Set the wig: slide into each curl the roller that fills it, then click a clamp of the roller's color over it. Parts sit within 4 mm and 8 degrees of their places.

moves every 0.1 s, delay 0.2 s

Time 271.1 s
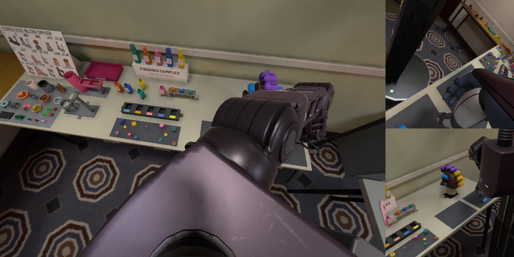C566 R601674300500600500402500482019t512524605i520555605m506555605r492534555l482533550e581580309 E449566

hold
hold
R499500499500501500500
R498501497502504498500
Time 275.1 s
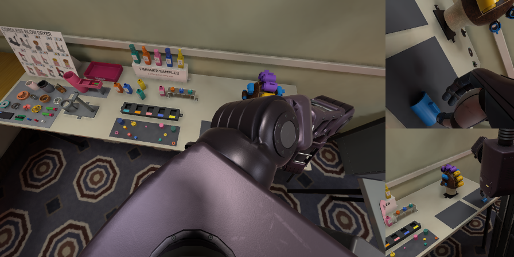C566 R615686298534594496513500599019t512524605i520555605m506555605r492534555l482533550e587582295 E449566

hold
R499501500
hold
hold
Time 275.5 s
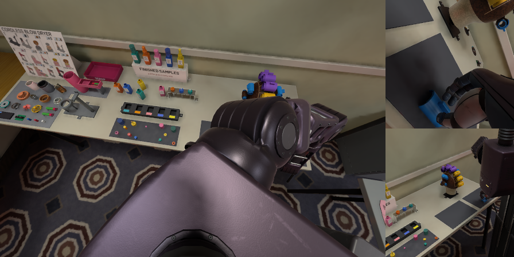C566 R615689298534594496513500599019t512524605i520555605m506555605r492534555l482533550e586585293 E449566

Rt500507499i500496500m500495500
hold
Rt500506500i500496500m500495500
Rt500504500i500496500m500495500
Rt500504500i500496500m500495500
Rt500505500i500496500m500495500
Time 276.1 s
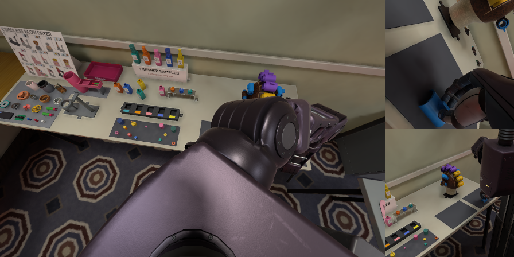C566 R615689298534594496513500599007t512530605i520551605m506549605r492534555l482533550e586585293 E449566

Rt500503499i500499500m500498499
Rt501511496i499496498m499495497r500500499l500500499
Rt502519492i498492497m499492495r500500497l500500498
Rt503520491i498490496m499491495
